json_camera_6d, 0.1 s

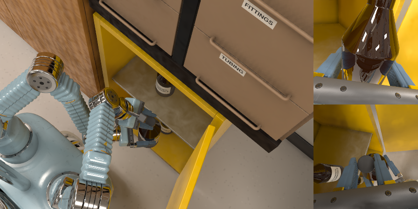R -24 58 1340, 61 29 73, -25 95 -17, 35. L -23 102 1465, 97 -2 25, 12 93 -36, 84. Camera 1509, 6 -36 -93
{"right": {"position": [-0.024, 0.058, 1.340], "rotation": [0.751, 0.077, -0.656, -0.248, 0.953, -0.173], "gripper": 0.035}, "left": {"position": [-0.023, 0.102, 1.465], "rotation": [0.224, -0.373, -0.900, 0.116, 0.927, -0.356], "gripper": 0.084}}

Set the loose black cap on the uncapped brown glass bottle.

{"right": {"position": [-0.022, 0.055, 1.343], "rotation": [0.778, -0.052, -0.627, -0.109, 0.971, -0.215], "gripper": 0.000}, "left": {"position": [-0.023, 0.102, 1.464], "rotation": [0.220, -0.373, -0.901, 0.116, 0.927, -0.356], "gripper": 0.074}}
